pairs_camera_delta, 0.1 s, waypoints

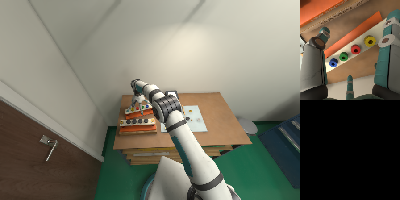R -94 52 975, 1 66 75, -29 -72 63, 157, tips 0 -87 147, 112 -36 130, 51 71 147, -50 69 148, -110 -36 132. Base. Camera 1738, 0 -65 -76

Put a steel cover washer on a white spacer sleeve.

position x=+0 y=+0 z=+0 grip=+1 thumb thumb_x=+0 thumb_y=-3 thumb_z=-1 index index_x=+2 index_y=-1 index_z=-2 middle middle_x=+1 middle_y=+2 middle_z=-1 ring ring_x=-2 ring_y=+4 ring_z=-1 little little_x=-4 little_y=-1 little_z=-4 | base forward=+0 left=+0 turn_left=+0.0
